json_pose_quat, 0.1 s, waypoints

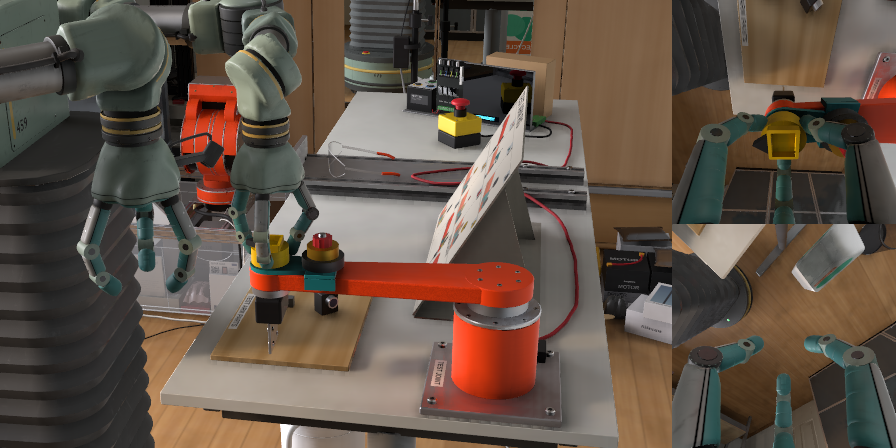R 386 -399 272, 0 0 -100, 24 -97 0, 54, tips 0 -35 147, 30 17 146, -31 17 146. L 469 -134 188, 1 0 -100, 86 51 0, 42, tips 0 28 145, 25 -15 146, -26 -15 145. Base. Camera 712 -1335 723, -12 92 -38, 99 13 -1
{"right": {"position": [0.386, -0.399, 0.272], "rotation": [0.001, 0.993, 0.120, 0.000], "gripper": 0.054, "thumb": [0.000, -0.035, 0.147], "index": [0.030, 0.017, 0.146], "middle": [-0.031, 0.017, 0.146]}, "left": {"position": [0.469, -0.134, 0.188], "rotation": [0.003, 0.496, 0.868, 0.001], "gripper": 0.042, "thumb": [0.000, 0.028, 0.145], "index": [0.025, -0.015, 0.146], "middle": [-0.026, -0.015, 0.145]}, "base": [0.000, 0.000, 0.000]}

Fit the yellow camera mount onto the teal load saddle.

{"right": {"position": [0.387, -0.399, 0.272], "gripper": 0.055, "middle": [-0.031, 0.018, 0.147]}, "left": {"position": [0.469, -0.134, 0.190], "rotation": [0.002, 0.496, 0.868, 0.001], "gripper": 0.028, "thumb": [0.000, -0.002, 0.130], "index": [-0.013, 0.007, 0.119], "middle": [0.012, 0.007, 0.120]}}
